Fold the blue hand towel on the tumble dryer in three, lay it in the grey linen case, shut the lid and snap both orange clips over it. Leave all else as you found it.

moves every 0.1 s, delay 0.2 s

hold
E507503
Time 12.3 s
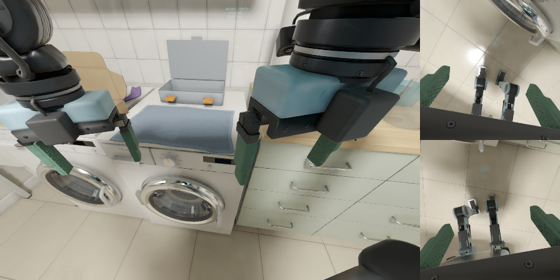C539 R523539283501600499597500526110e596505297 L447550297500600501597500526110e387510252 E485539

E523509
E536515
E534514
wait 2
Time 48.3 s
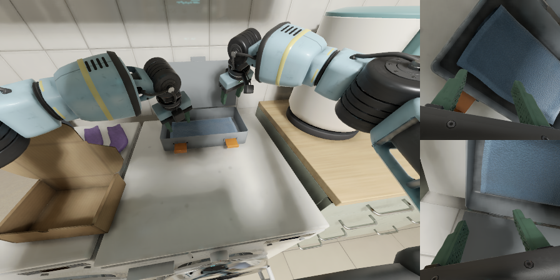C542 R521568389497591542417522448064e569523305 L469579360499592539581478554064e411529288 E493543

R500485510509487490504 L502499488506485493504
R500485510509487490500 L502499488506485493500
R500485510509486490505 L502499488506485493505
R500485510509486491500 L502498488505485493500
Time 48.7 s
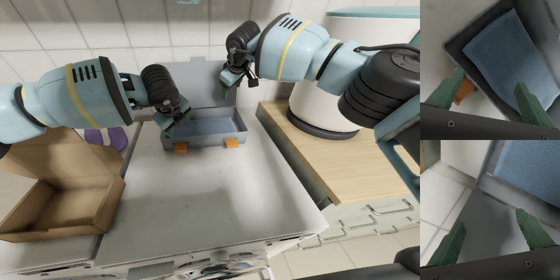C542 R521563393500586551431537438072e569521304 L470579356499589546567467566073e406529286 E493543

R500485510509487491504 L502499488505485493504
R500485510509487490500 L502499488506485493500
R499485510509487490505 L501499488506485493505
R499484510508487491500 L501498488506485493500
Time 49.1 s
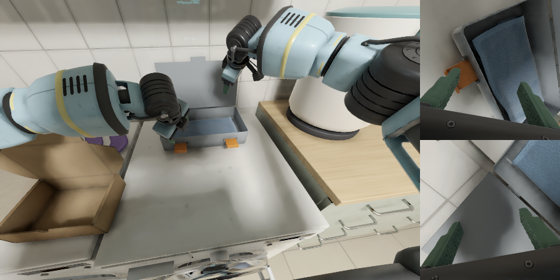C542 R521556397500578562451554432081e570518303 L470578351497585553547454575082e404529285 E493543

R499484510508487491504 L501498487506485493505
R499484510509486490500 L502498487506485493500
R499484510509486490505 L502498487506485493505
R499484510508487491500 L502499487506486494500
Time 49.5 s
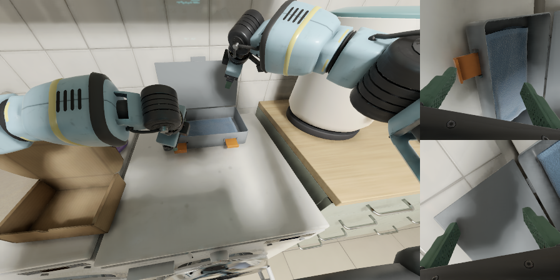C542 R520549402497569572476570432090e571517303 L471577344493579561521442579092e403530285 E493543

R499485509508489492500 L501499487505487494500
R499488507506491494500 L501499490504490495500
R499492505504494496500 L501499494503493497500e503497501
R499495503503496497500 L500500496502496498500
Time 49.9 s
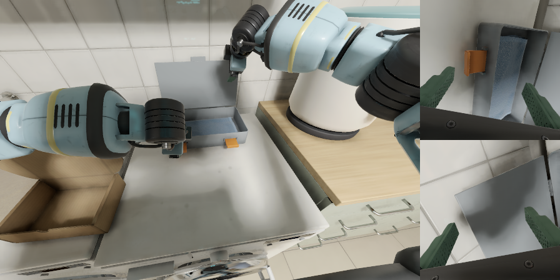C542 R520542406492561579499579439095e572516302 L472577339487575565499434575097e404531286 E493543

R499497502502497498503 L500500497501497499503
R500499501 L500501498
hold
hold
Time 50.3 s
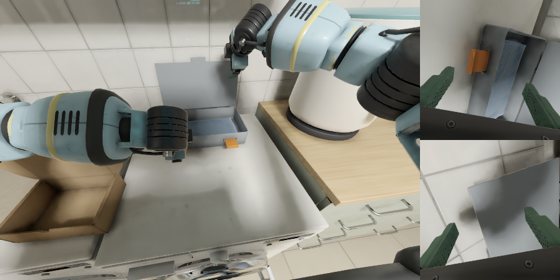C542 R519540408489557581508582443096e573516302 L472577337485573567491432572100e405531286 E493543

hold
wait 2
R499508507
R498517514
R497523518
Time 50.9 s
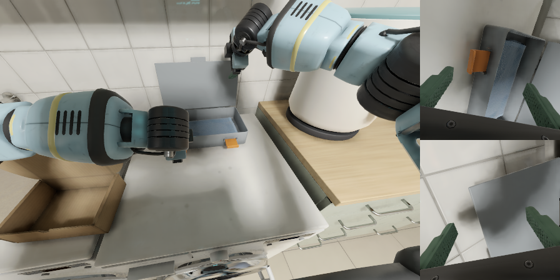C542 R520540408489557581508582443098e573516302 L472577337485573567490432573100e405531286 E493543

R498521515500500500478
R500511500
R502500483501500500460
R505489473
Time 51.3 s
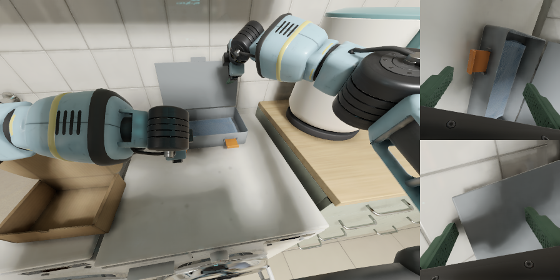C543 R519549414488558581508582443088e567522304 L472577337485573567491432573100e405531286 E493543

R505490469499500500479
R506494466e530482488
R506500460500500500496
R507509457
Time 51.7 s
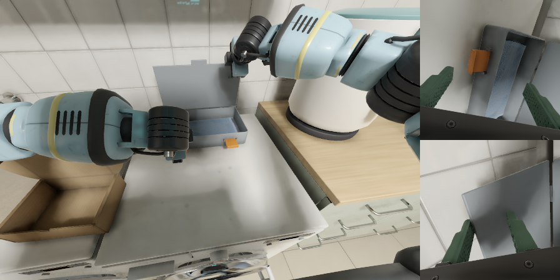C542 R520545403488557581508582443046e578517302 L472577337485573567491432573100e405531286 E493543

R506519458
R506528462
R505533466
R504535470
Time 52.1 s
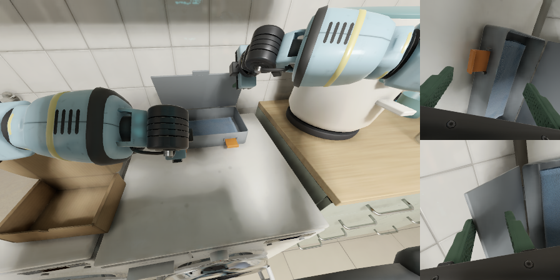C542 R523549385488556582508583444042e591513296 L472576337485573567491432572100e405531286 E493543

R504536473
R504536479e508512500
R503534483
R501530486
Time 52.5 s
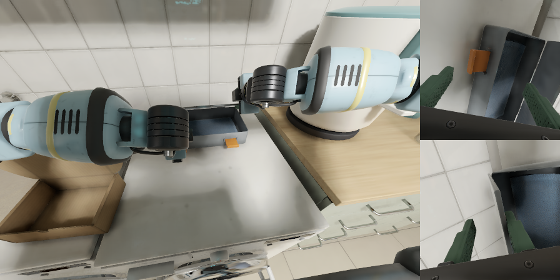C542 R525564372488557581508582444042e599518295 L472576337485573567491432573100e405531286 E493543

R501528488
R502522490
R502518490500501499509
R502511489
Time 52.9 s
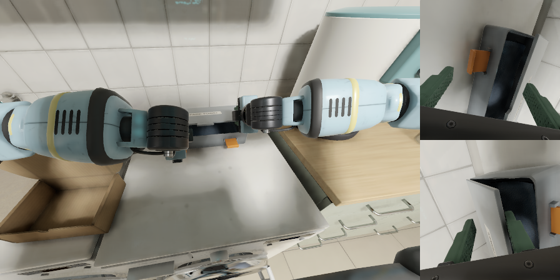C542 R525577366488557581508582443042e602524295 L472576337485573567491432573100e405531286 E493543

R501505487499500500521
R500497482497498501500e508492494
R498492477494496502524
R496494474490494503500
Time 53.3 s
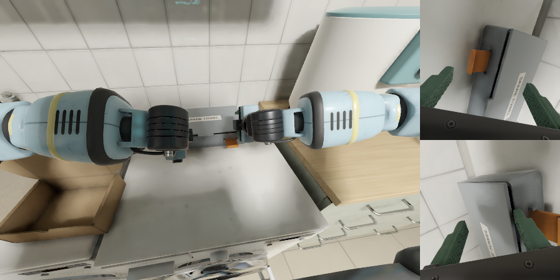C542 R526581361488558581508581443071e603526295 L472576337485573567491432573100e405531286 E493543

R494499474486493504514
R495500478488494504500
R496500484491495503500
R498501491495497502500
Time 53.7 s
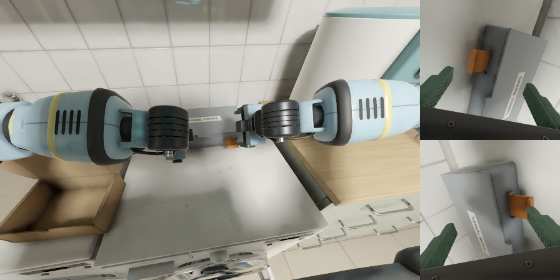C542 R524579350479569570509572431100e607523291 L472577337485573567491432573100e405531286 E493543

hold
hold
hold
hold
hold
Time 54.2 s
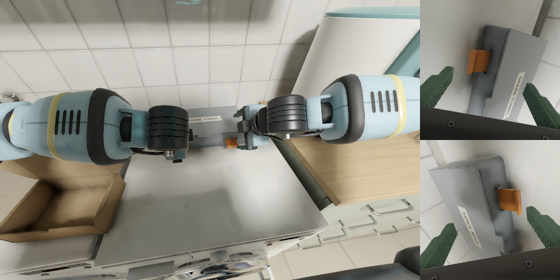C542 R523579347475572565510568428100e610522290 L472577337485573567491432573100e405531286 E493543

Le501489499
Le503478497
Le505472496
L500501499e507474496
Le506477496
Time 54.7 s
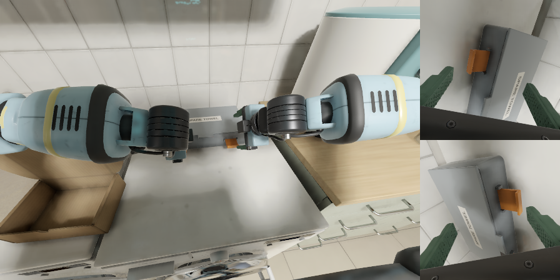C542 R523579347475572564510568428100e610522290 L472576337485573567491432572100e406526285 E493543

hold
R499500500
hold
hold
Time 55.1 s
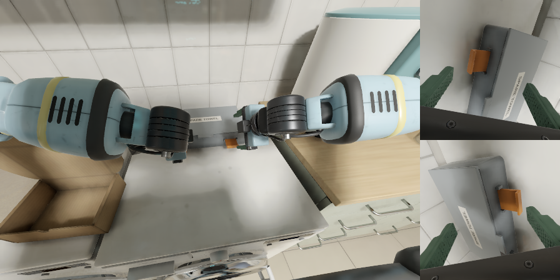C542 R523579347475572565510568428100e610522290 L472577337485573567491432572100e408518284 E493543

hold
R499510502497501500506 L496508511497500499505
R498521506493501499507e491503507 L492518522493501499506
R497530515491501499500e487505510 L492528527491501499500
R497531522491500499500 L495531526491501499500
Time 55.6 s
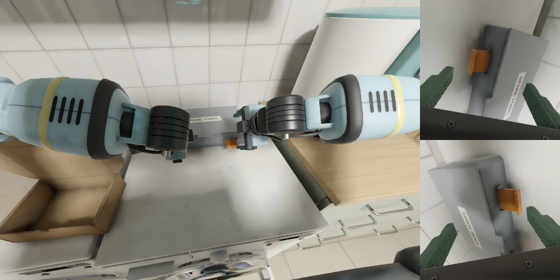C542 R523579347475572564510568427100e609523290 L472577337485573566491432573100e407519284 E493543

R497528522493500499500 L498527522494500499500
R498520518496500499497 L498520518497500499500e507511505
R499513512 L498513512498500499500
R499508506498500500493 L499508507498500499491
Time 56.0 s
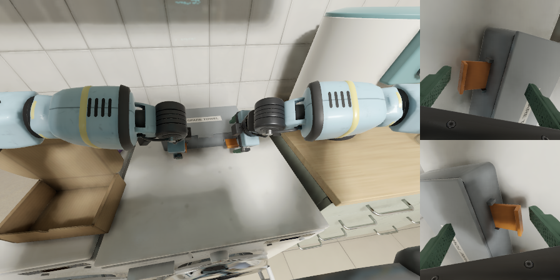C543 R522593355477581554510557419107e603526295 L469590349486582556490443581106e409527287 E493543

R500506502492500499500 L500503503492500499500
R501505500485500498491 L500500502486500499484
R501503500481500497500 L500500500482500498500
R500504501479500497488 L500501501481500498488
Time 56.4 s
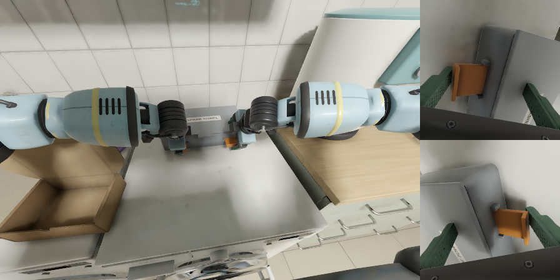C542 R521594359477583552510555417098e600527298 L468592353487584552489446584098e410528288 E493543

R500504502478500497500 L500501503480500498500
R500506501477500497489 L500503504479501498489
R500506503478500497500 L500503506480501498500
R500508502480499498489 L500505505481501498489
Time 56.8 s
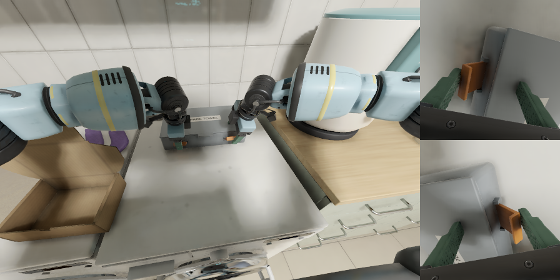C542 R521590360480593530512533406079e594525300 L468588354490595531487468594079e414528290 E493543

R499510504482499498500 L500506506483500498500
R499511503484499498490 L500508504486500499490
R499513504 L500509505491501499500
R499514502494500499484 L500510503495501500485
